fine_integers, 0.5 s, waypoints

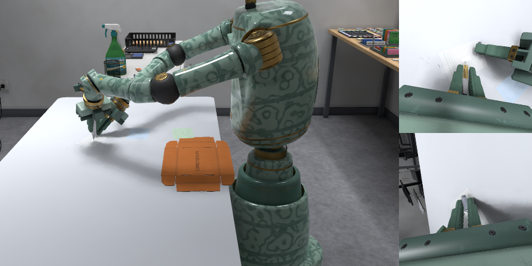R 665 -9 781, 64 31 -70, -54 -46 -70, 10. L 662 61 820, 16 -40 -90, -82 -56 10, 12. Base. Camera 307 1592 1405, -2 -93 -37, -100 2 0
66483,-903,78080,-21709,11043,-6180,963,66159,6146,82029,25021,-12870,4847,1181,0,0,0

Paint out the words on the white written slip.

66435,-904,77814,-21756,11060,-6147,36,66393,6549,82436,25040,-12868,4832,25,17,-15,0
